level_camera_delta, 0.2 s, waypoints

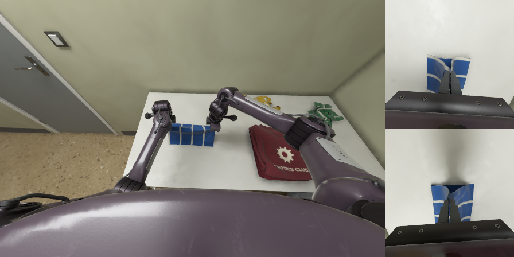R 116 646 414, 0 99 16, -1 16 -99, 2. L -138 646 425, 0 99 17, 1 -17 99, 2. Base. Head 0 57. Camera 1565, 0 84 54, 100 0 0

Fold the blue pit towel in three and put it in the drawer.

R500476505506500500502 L500476504506500500498 B500500500
